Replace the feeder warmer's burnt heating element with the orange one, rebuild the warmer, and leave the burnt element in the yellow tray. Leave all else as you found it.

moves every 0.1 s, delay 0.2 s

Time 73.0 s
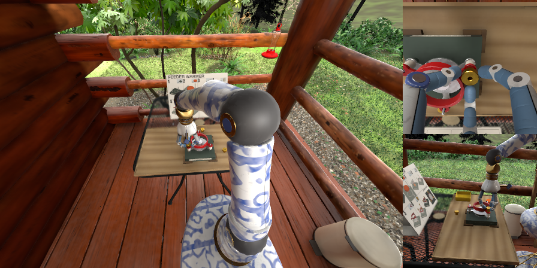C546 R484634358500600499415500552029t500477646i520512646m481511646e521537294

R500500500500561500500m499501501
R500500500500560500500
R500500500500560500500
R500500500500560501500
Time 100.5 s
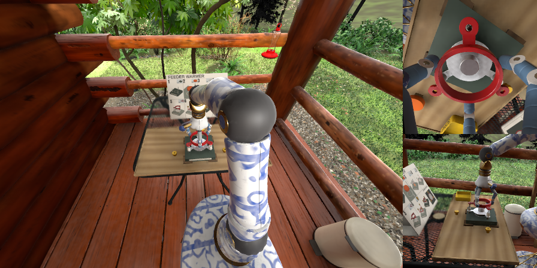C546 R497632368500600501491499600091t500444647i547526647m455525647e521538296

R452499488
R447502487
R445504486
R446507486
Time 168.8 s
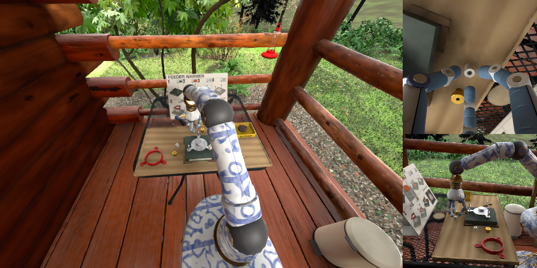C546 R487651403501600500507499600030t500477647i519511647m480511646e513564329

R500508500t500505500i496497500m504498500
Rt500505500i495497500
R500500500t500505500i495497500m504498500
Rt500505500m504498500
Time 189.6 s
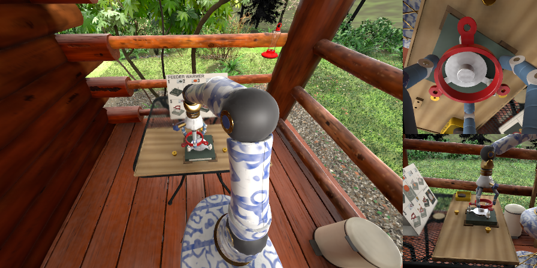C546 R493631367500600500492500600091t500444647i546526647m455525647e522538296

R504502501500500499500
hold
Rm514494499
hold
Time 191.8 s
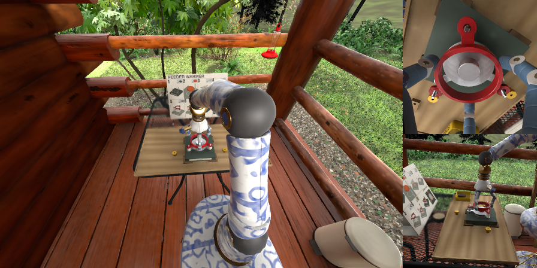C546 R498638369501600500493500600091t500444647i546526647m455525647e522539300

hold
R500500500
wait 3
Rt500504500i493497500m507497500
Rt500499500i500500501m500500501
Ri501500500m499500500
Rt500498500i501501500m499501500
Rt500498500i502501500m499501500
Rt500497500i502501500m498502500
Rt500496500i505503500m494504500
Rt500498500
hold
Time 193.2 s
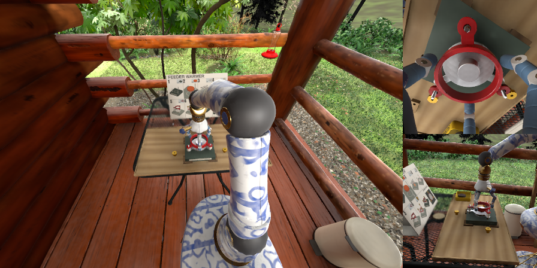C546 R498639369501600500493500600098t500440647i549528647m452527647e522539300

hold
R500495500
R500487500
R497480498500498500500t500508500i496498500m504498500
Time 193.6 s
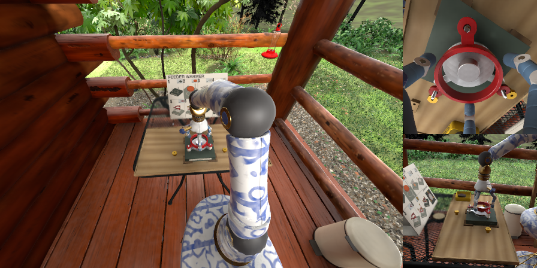C546 R498638369501600500493500600105t500439647i553530647m448530647e522539299

R491477496500494500500t500514500i491495500m509496500
R480480493500489500500i490495500m509495500
R467489489500485500500i490495500m509495500
R457498486500483500500i490495500m510494500
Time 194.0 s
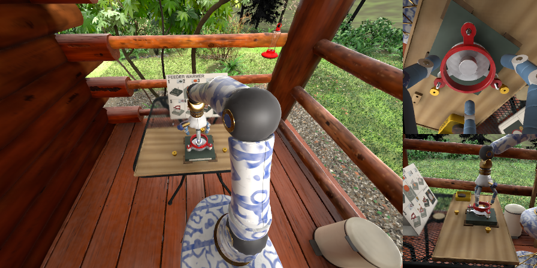C546 R495630368501600500487500599092t500448647i548527647m452527647e523538297

R454505486500482500500t500502500i490494500m510494500
R456513486500482500500t500506500i490494500m510494500
R459521486500482500500t500512500i489494500m511494500
R466528489500482500500t500512500i489494500m511494500
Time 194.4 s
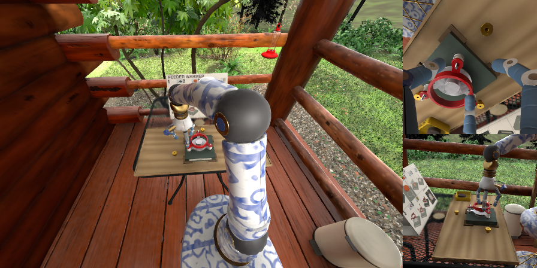C546 R477630362501600501462500593071t500453647i536521647m463521647e519539296

R476534493500484501500t500513500i495497500m505497500
R486533495500487501500t500506499i495497499m505497499
R495525498500490501500t500506500
R499514499500494500500t500502499i495497498m505497498
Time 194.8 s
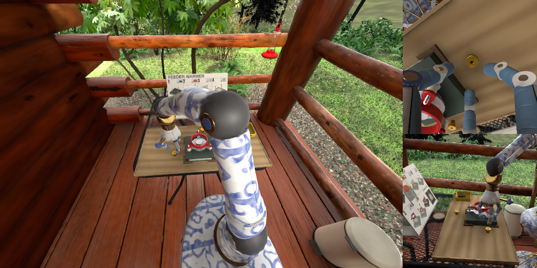C546 R464643357501600501441500581046t500468647i526515647m473515647e512542301

R500505500t500505498i492495497m508495497
Rt500501500i500499500m501500500
R501500500500500501500t500504499i497498499m503498499
Rt500499501i504502502m496502502
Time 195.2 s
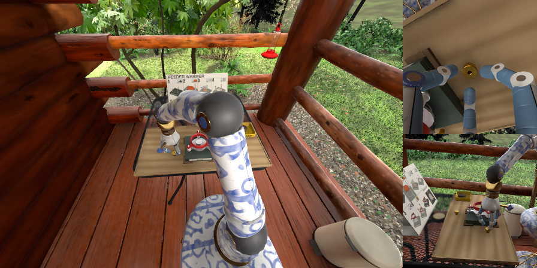C546 R463648357501600501435500576034t500473645i520512645m479512645e511544304

hold
R500503500
R500508500
R500511501
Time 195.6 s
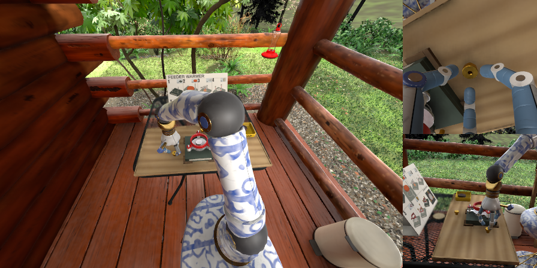C546 R464648357500600501435500576038t500473646i523513646m477513646e511544304

R500511501
R500509500t500505500i495497500m505497500
Rt500510500i490495500m510495500
R500501500t500511500i490495500m510495500
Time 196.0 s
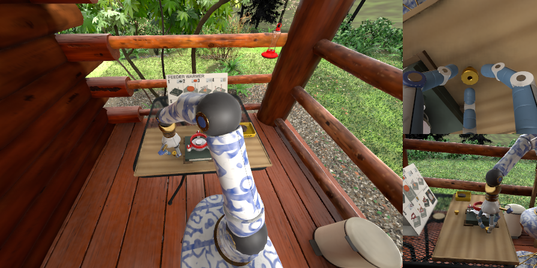C546 R464653357500600500435500576039t500472646i524513647m476513647e510546306

Rt500502500i496498499m504498499
Rt500504498i493496496m507496496
Rt500508495i489493493m511493493
Rt500509496
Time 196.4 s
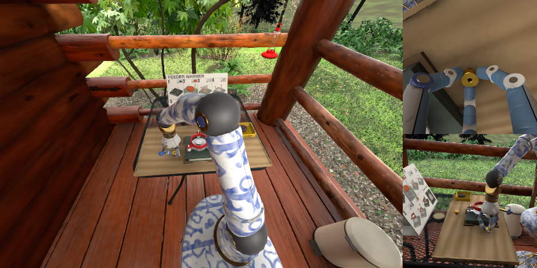C546 R463653357500600501435500576023t500479647i516509647m483510647e510546306

R501496500500495500500
R501488500500487499500
R500481499500475499500
R500478500500461500500
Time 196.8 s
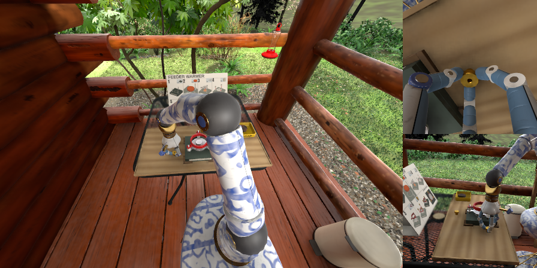C546 R464652357500600500431500572021t500480646i516509646m484509646e510546306

R502478500500451500500
R504478500500448499500
R505478500499448499500
R507479501499449499500
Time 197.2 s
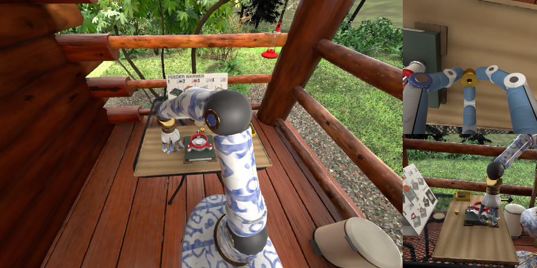C546 R464643357500600501402500520021t500480646i516508646m484509646e514544305

R509480501500448499500
R511481500500448499500
R514483500500448499500
R517485501500448499500
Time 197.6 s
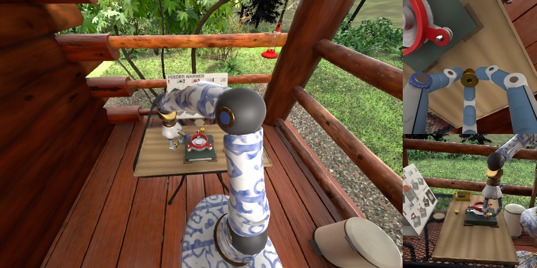C546 R467634357500600501416501446021t500480646i516508646m484509646e520542303

R519488501500448499500
R520491501499448499500
R521494501499449499500
R521497501500450499500
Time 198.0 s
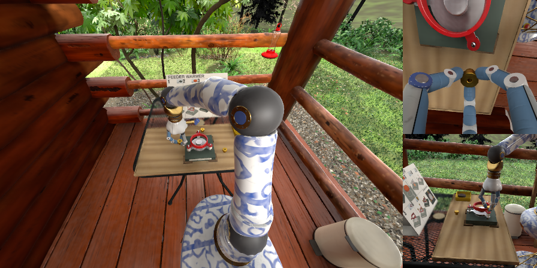C546 R475629358500600501477501403021t500480646i516508646m484509646e526539300

R518498501500459499500
R512499501500473499500
R506500501500486499500
hold
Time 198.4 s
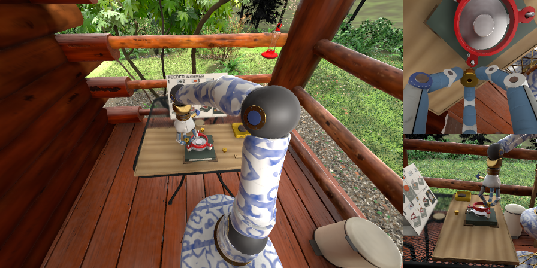C546 R483627358500600501541500409021t500480646i516508646m484509646e531538298

hold
hold
R500501499500501500500
R500503499500504500500
R500504499500506501500
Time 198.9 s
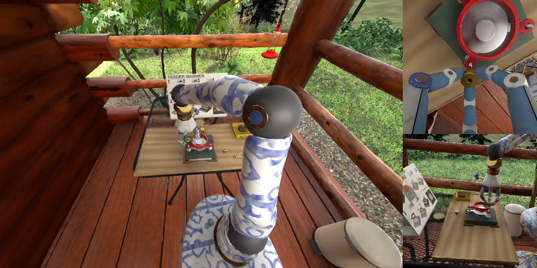C546 R484627358501600501548500412021t500480646i516508646m484509646e532538298

R500504500500506501500
R501504500500505500500
R500505500
R500505500
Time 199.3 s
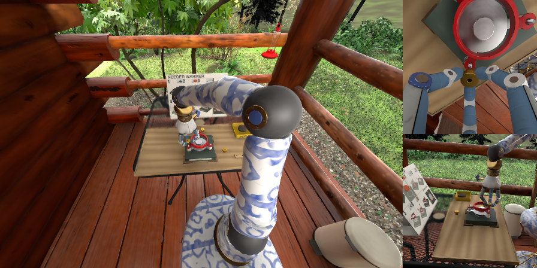C546 R484629358500600501542500409021t500480646i516508646m484509646e532538298

R500505500
R500505500t500509496i490495495m509494495
R500505500
R500505500
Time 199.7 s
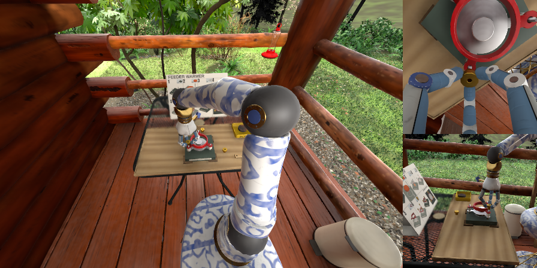C546 R484631358501600501540500408021t500480646i516508646m484509646e532539299

R500505500
R500505500
R500504500
R500503499
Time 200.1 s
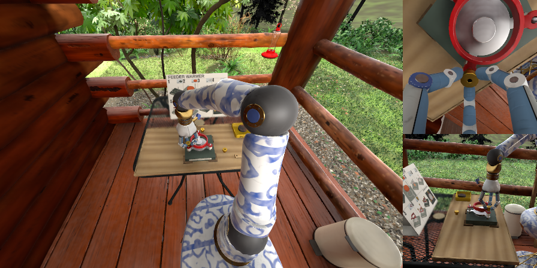C546 R484634358501600500540500408021t500481646i516509646m484508646e532539300

R500499500i490493495m509495496
R500499500
hold
hold
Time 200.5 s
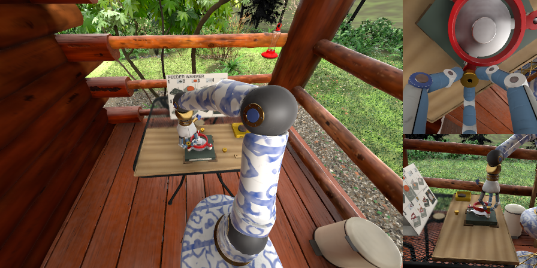C546 R484634358501600501540500408021t500481646i516509646m484508645e532539301

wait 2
R500500499500507500500
R500500499500529501500
R500500500500550501500
R500500500500559501500
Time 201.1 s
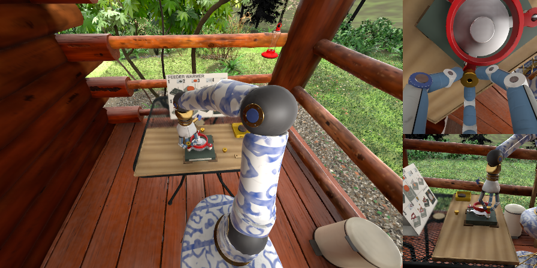C546 R484634358501600501531500405021t500481646i516508646m485509645e532539300

R500500500500561501500i489496495
R500500500500561500500
R500500500500560500500
R500500500500560501500
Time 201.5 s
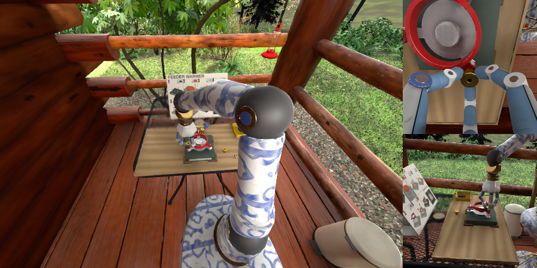C546 R484634358500600500438500421021t500481646i516508646m485509646e528538298

R500500499500561501500
R500500499500560501500
R500499499500560500500
R500499500500560500500
